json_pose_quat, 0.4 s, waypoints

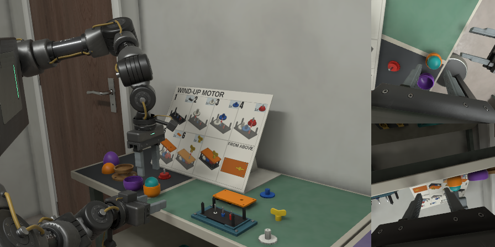R 473 -133 830, 71 68 -17, -69 72 0, 55. L 478 -16 883, -1 0 -100, -72 -69 1, 55. Camera 404 -1105 1271, 17 96 -23, 98 -18 -6
{"right": {"position": [0.473, -0.133, 0.830], "rotation": [0.597, -0.287, 0.711, 0.238], "gripper": 0.055}, "left": {"position": [0.478, -0.016, 0.883], "rotation": [0.003, 0.920, -0.391, -0.002], "gripper": 0.055}}

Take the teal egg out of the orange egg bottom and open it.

{"right": {"position": [0.474, -0.131, 0.831], "rotation": [0.596, -0.289, 0.709, 0.242]}, "left": {"position": [0.483, -0.023, 0.851], "rotation": [0.004, 0.920, -0.392, 0.002]}}
